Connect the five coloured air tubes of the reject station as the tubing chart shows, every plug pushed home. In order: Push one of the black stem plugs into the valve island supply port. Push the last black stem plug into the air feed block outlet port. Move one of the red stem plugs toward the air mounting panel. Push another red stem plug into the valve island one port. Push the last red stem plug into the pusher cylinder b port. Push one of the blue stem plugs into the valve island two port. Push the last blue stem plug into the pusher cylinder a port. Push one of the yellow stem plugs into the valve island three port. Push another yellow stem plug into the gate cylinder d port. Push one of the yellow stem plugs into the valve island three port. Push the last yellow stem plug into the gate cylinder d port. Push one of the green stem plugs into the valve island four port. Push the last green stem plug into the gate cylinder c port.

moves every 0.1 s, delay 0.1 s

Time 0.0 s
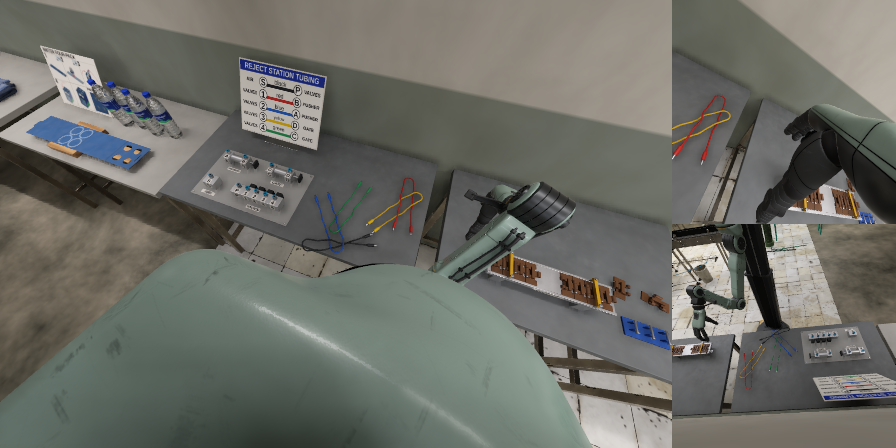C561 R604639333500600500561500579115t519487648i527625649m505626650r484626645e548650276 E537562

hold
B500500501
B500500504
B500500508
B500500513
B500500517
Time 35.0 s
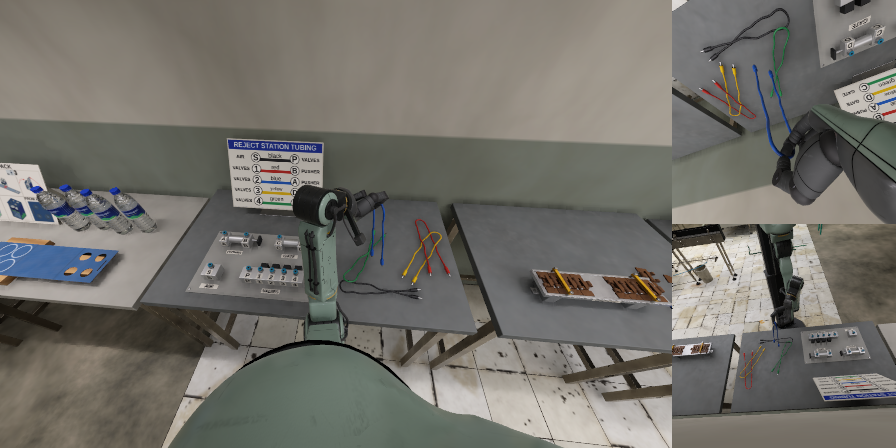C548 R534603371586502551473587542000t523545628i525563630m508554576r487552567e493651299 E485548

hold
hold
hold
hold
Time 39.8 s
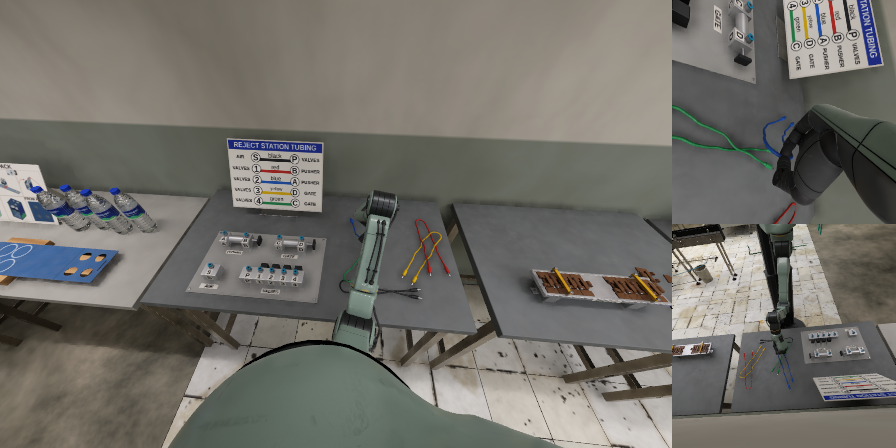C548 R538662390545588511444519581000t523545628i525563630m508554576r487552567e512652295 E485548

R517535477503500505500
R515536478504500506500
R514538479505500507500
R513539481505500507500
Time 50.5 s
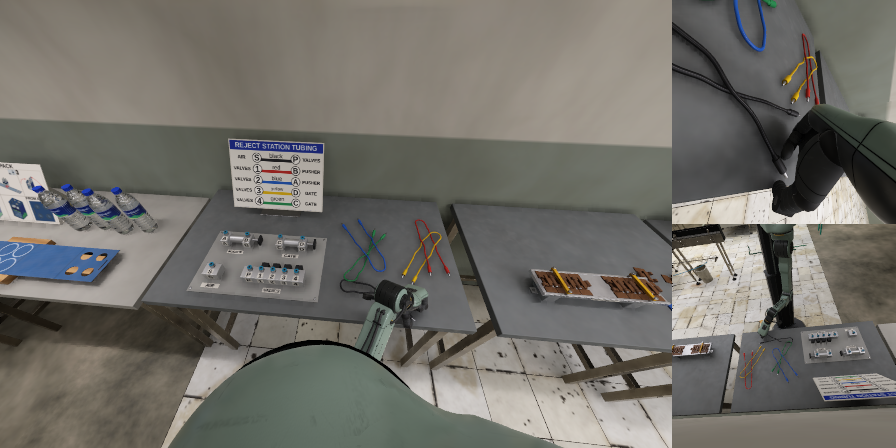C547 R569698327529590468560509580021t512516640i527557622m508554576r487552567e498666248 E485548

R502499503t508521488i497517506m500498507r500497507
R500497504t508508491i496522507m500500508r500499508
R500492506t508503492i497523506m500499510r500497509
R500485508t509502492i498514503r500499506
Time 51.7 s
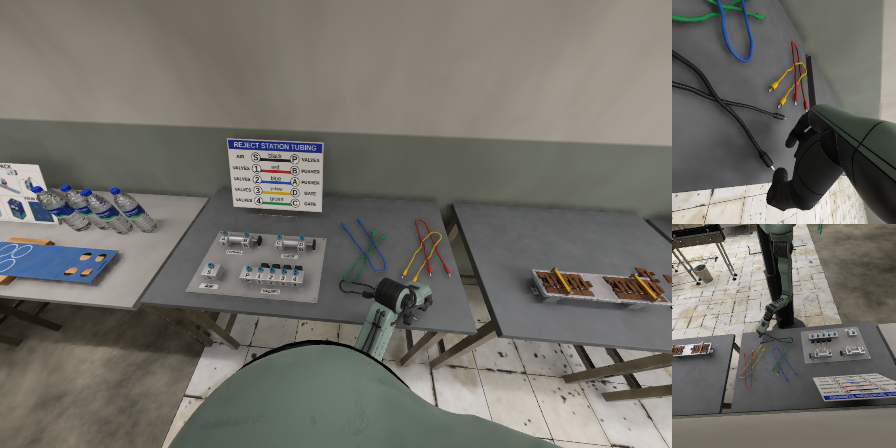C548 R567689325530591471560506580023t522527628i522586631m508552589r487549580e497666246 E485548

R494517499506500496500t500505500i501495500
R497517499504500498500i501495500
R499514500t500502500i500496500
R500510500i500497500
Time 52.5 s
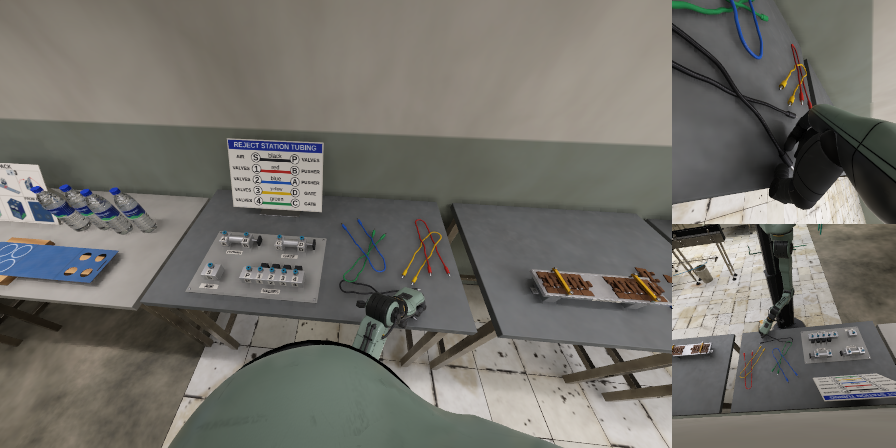C548 R565698325534592478560497580013t522533629i523578630m508552589r487549580e492666237 E485548

Rt501512496i502487495
Rt502517493i503485492m500500496r500500496
Rt502516493i503486493m500500496r500500497
Rt501513494i502488495m500500496r500500497
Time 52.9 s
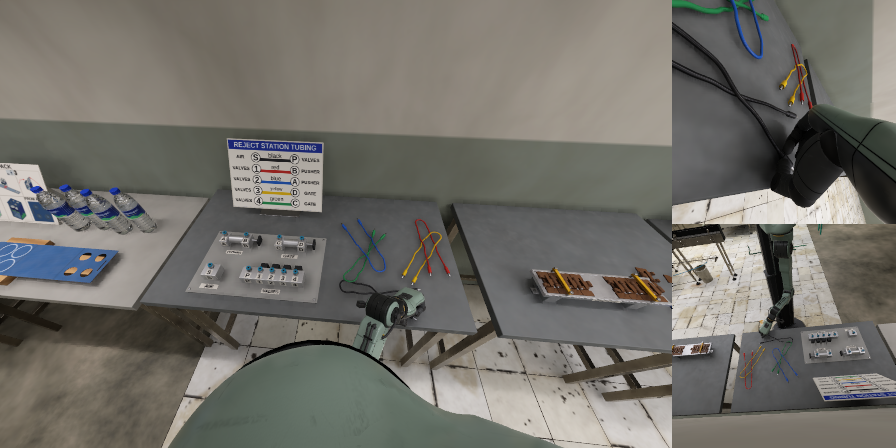C548 R565698325534592478560497580001t523540627i525569627m508552585r487549576e492666237 E485548

Rt501508496i501492497m500500496r500501497
Rt501510495i500490496m500500496r500501497
Rt502513493i502488494m500500496r500501497
Rt502515492i502486493r500501497
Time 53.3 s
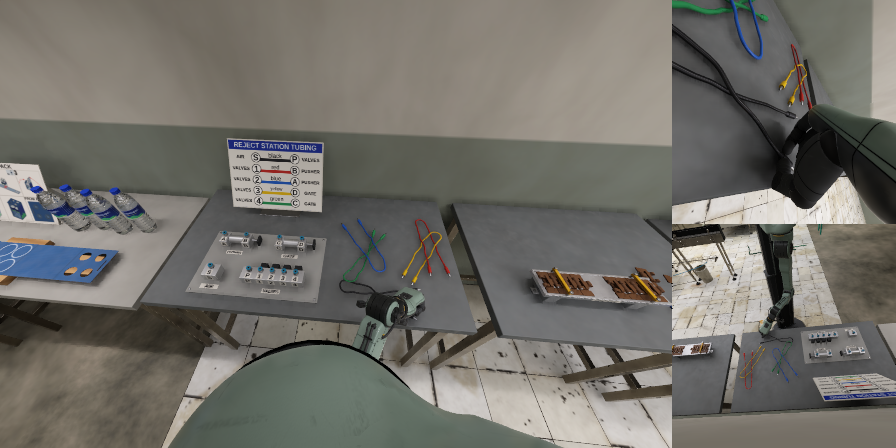C548 R565698325534592479560497580000t522541627i525568628m508552580r487549571e492666237 E485548

Rt503518490i504484491m500501498r500501497
R500500500t503520488i504483489r500501498
R500495499m500502499r500501499
R500488499500499499500t503522488i504480489m500501499
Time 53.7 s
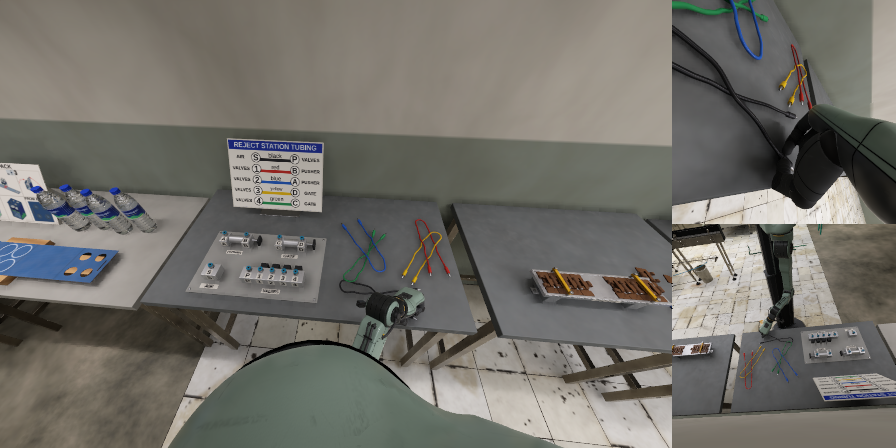C548 R565698325534592478560497580001t522541628i525568629m508553577r487551568e492666237 E485548

R499478500502497498500t502518491i503484492m500501498r499501498
R496470502504494496500t502514493i502488495m500501497
R484463506507492495500t501511494i501491495m500501498r500501499
R470459510508492495500t502512494i501489494m500500501
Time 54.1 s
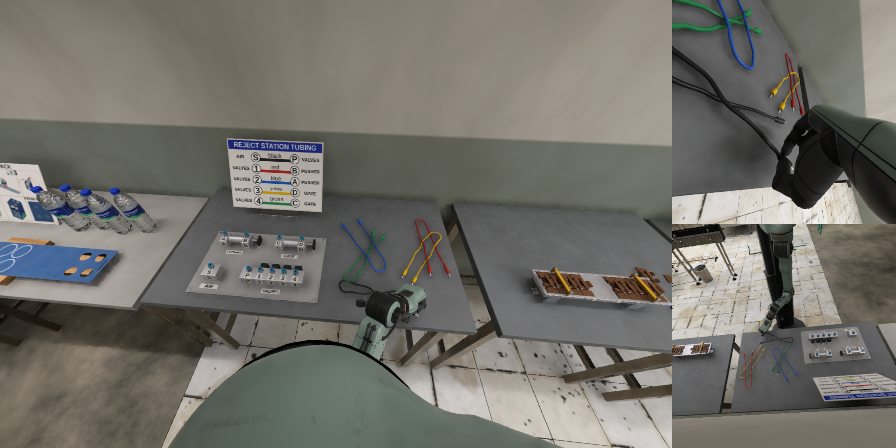C548 R564688326538591483555492583001t522541629i525567630m508555574r486552566e492666236 E485548

R461460513508494497500i502489494r500500501
R457463516508496498500t503515492i503487492
R457467517508498500500t503517491i503485491
R456470517508500502500t503517492i503486492
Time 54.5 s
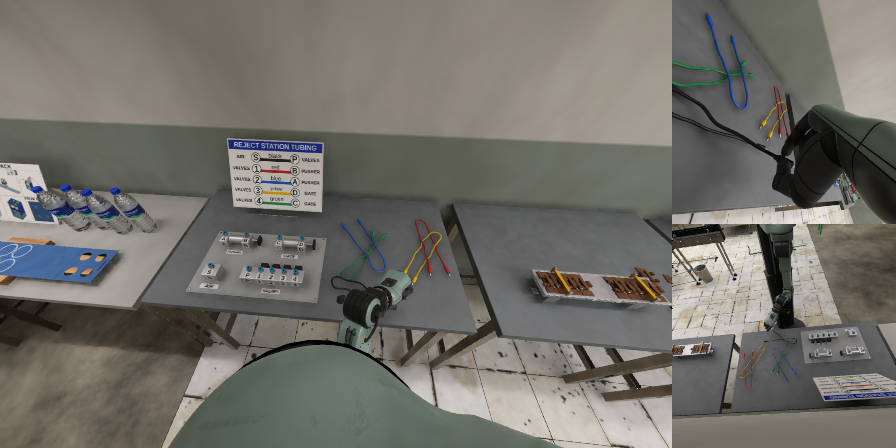C548 R549671332545589499546478586000t523546626i526562627m508555575r486552567e493665231 E485548

R456473515507502503500t499496503i497504504m500498510r501497509
R463480512505503504500t499500503i498501504m500498514r501496513
R481491507t500502502
Rt500504501i500499501
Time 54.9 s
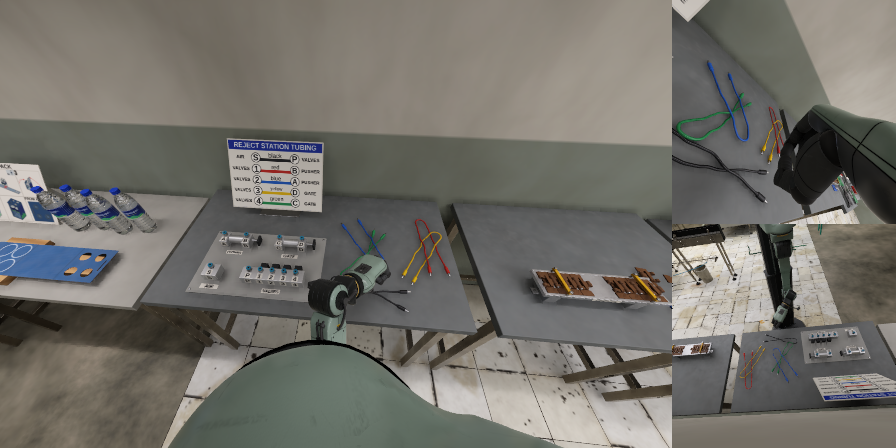C548 R530659339543590508549470582000t522546628i525563630m508552584r487549575e497666238 E485548

R500500500500500501500t501506497i501493496m500500501r500501500
Rt502515491i503485490m500500497r500500497
Rt502511493i502489493m500500496r500500496
Rt501505497i501495497
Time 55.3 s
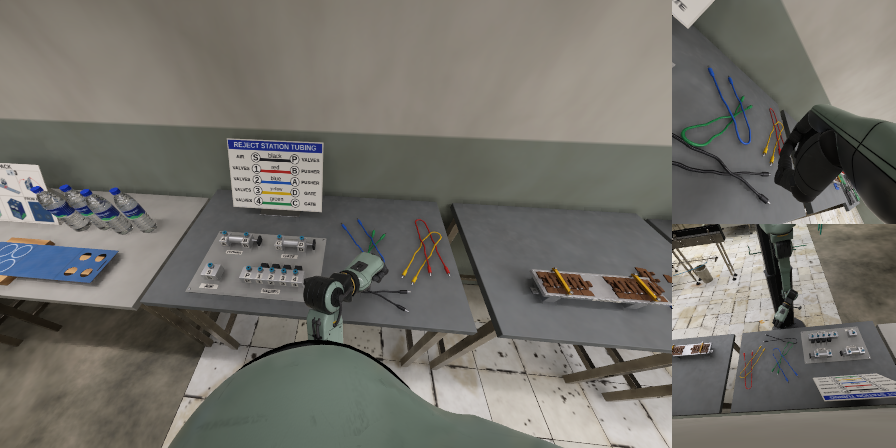C548 R529658339541591508549470582000t522549629i525562630m508552588r487549578e497666239 E485548

R505499497498500500500t501502497i499498498
R514497493495500501500t500494499i497507500m500500502r500500501
R524505488493500502500t500487500i498515501m500500504r500500504
R533520483491500502500t500486501i498517501
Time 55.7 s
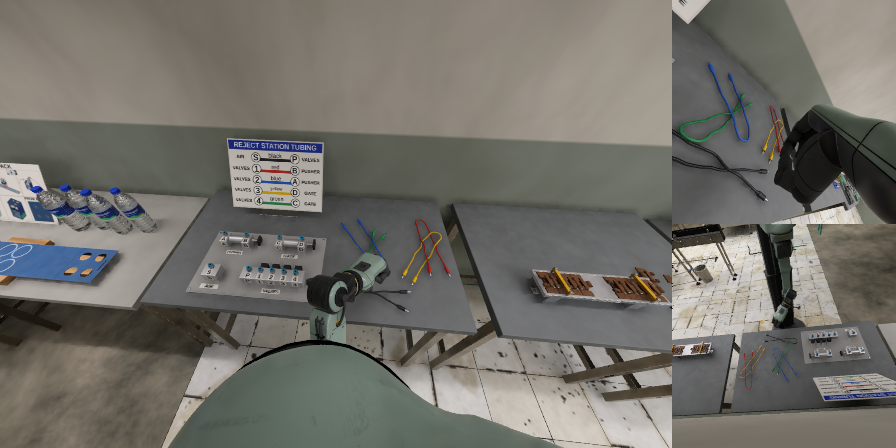C548 R532658337541591505549474583000t522547627i526563629m508552586r487548576e497666240 E485548

R536531481490500501500i498511501
R535536482490501501500t500496501
R532540486491501501500
R528545490492500501500t500501500
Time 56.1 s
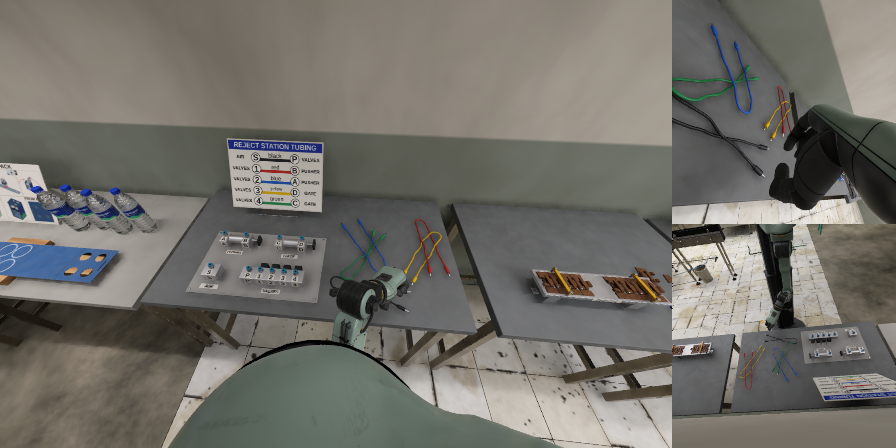C548 R547670329538592491550488586013t522534628i523579631m508552589r487548579e494666237 E485548

R520541495494500500500i500499500
R511531499
R504518501499500499500
R501507500
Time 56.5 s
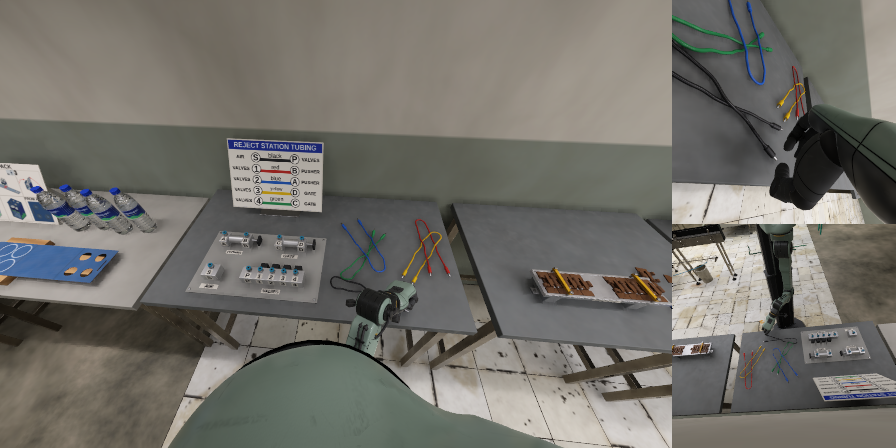C548 R556687326536591482551497586012t522534628i523578631m508552589r487548580e492666234 E485548

hold
hold
R501501502
R504504508500501500500
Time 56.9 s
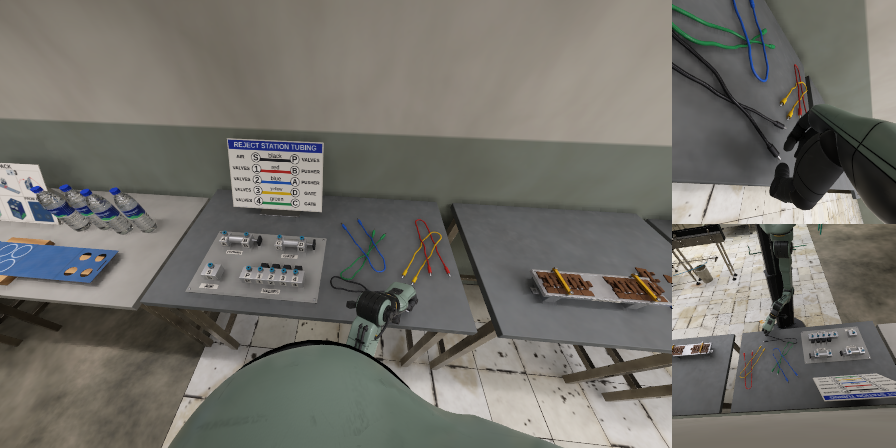C548 R557689326537591482551497586012t522534628i523578631m508552589r487548580e492666234 E485548

R508508513500503500500
R508514512500503500500
R505519508501502500500
R502516503501501500500
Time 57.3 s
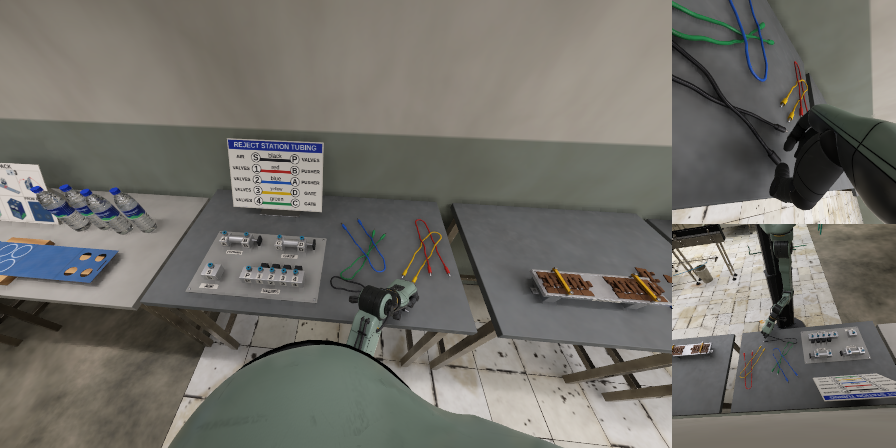C548 R559693330536591480553497584012t522534628i523578631m508552589r487548580e494666238 E485548

R500510500
hold
R500502500
R500501500
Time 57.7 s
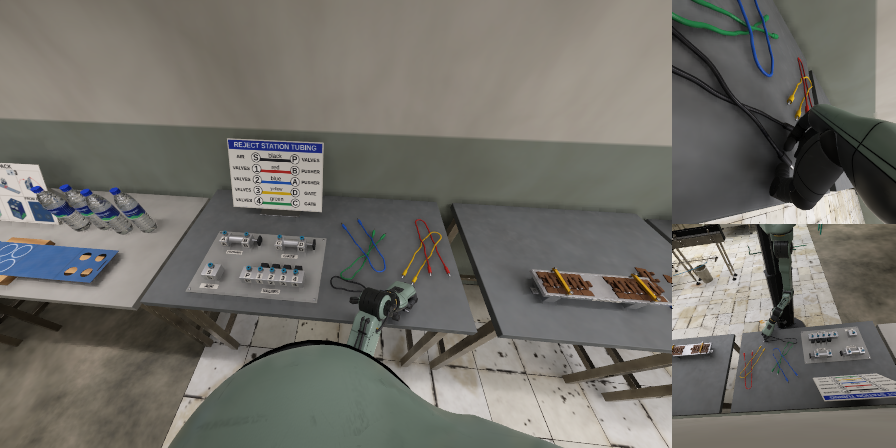C548 R560698331536591481554496584012t522534628i523578631m508552589r487548580e494666238 E485548

hold
Rt500501500i500498500
Rt500504500i500495500
hold
Rt500504500i500495500
